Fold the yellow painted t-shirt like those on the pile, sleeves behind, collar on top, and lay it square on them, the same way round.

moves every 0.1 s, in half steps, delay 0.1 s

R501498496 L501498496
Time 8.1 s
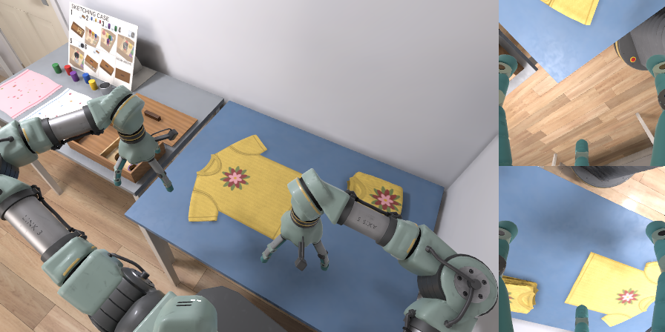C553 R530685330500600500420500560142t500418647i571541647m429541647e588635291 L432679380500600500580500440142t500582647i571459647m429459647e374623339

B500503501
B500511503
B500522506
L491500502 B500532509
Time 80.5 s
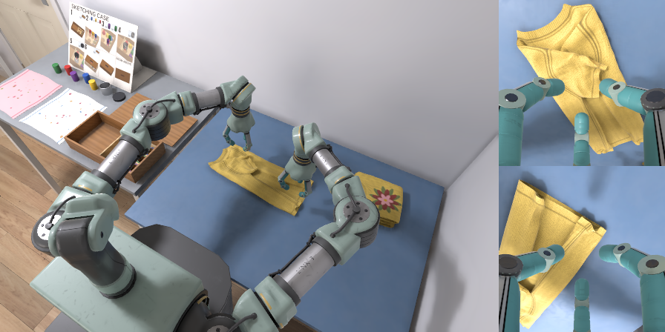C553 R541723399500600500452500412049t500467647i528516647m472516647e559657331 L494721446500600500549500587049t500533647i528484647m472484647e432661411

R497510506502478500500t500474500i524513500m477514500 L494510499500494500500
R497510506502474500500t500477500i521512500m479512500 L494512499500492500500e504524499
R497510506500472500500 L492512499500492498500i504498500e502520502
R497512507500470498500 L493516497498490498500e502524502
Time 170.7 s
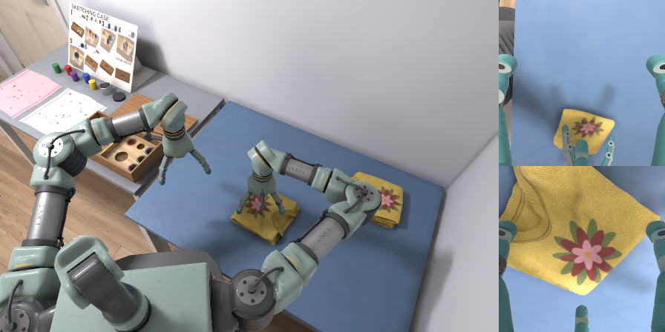C553 R511735392500600500414500551142t500418647i571541647m429541647e571676355 L449703404500600500470500595142t500582646i571459646m429459646e388650369

R528498481500510500500 L534498504500510500500 B497496520
R528496481500510500500 L532498504500510500500e540510503 B497497519
R526496482500510500500 L530498502500510498500 B497497519
R525496484500508498500 L528498501500510498500 B498497518
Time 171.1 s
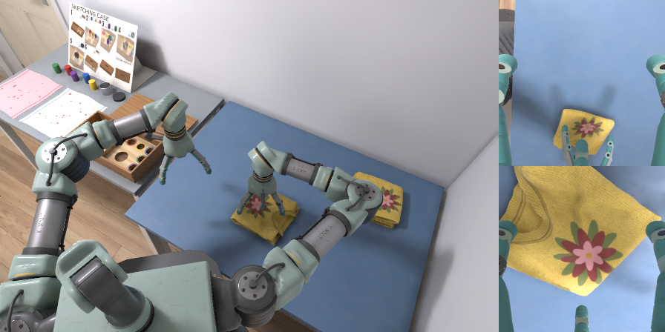C553 R512735392500600500414500551142t500418647i571541647m429541647e572676356 L449703404499600500470500595142t500582646i571459646m429459646e391650364

R523496484500508498500 L526498501500508500500 B498497517
R523498484500508500500 L528498501500508500500 B498497517
R523498486500508500500 L526498501500508500500 B498497516
R521496486500508500500 L524496500 B498497515
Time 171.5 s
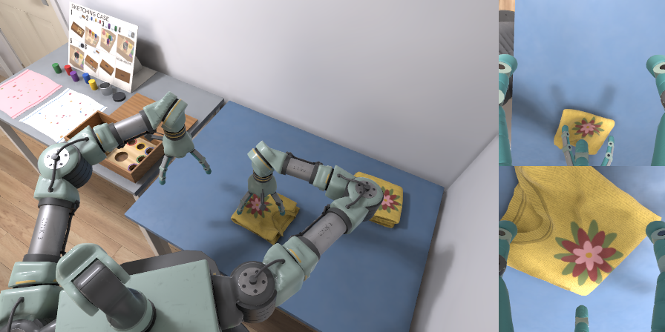C553 R512735392500600500414500551142t500418647i571541647m429541647e573676358 L449703404500600500470500595142t500582646i571459646m429459646e394651361

R519496487500506500500 L522496500502506500500 B498497513
R517496487500506500500 L518496499502506500500 B498498513
R516498489500506500500 L518498499502506500500 B499498512
R514498488 L516498501500506500500 B499498511
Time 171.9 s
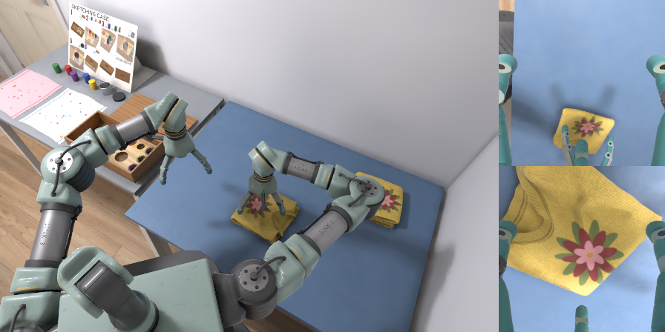C553 R512735392500600500414500551142t500418647i571541647m429541647e574675359 L450703404499600500470500595142t500582646i571459646m429459646e397650358

R512498490500504500500 L514498501 B499498509
R512498490500504500500 L514498501500504500500 B499499508
R510496490500504500500 L513498498500504498500 B499499507
R508496491500504500500 L509498498500504498500 B499499507
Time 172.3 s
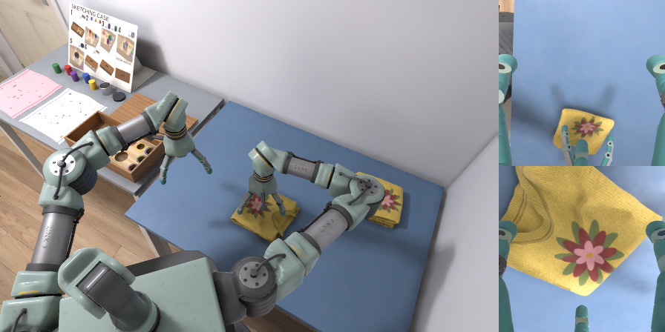C553 R512735392500600500414500551142t500418647i571541647m429541647e574675359 L450703405499600500470500595142t500582646i571459646m429459646e398650356

R507496493 L507498497 B499499506
R505496495500502500500 L505496497500502500500 B499499504
L505496497 B499499502
R503498496 B500500502
